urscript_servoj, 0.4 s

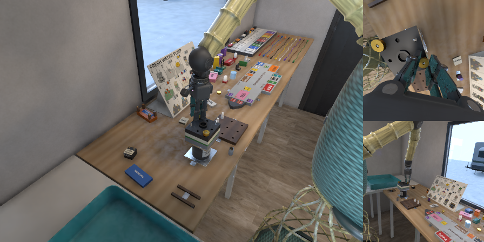R joints 126 9 45 113 -61 -46 17, 613 69 193, 0 1 -100, 87 -50 0, 22. Torso joints 711. Base. Camera 193 676 744, 50 -60 -63, -77 -64 0
servoj([2.2077, 0.1509, 0.7822, 1.9686, -1.0688, -0.7952, 0.2943])
rq_move(206)
set_torso([0.711])
set_base([0.000, 0.000, 0.0000])

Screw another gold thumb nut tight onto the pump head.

servoj([2.2804, 0.0701, 0.6917, 1.9686, -0.9310, -0.7042, 0.8183])
rq_move(228)
set_base([0.000, 0.000, -0.0003])
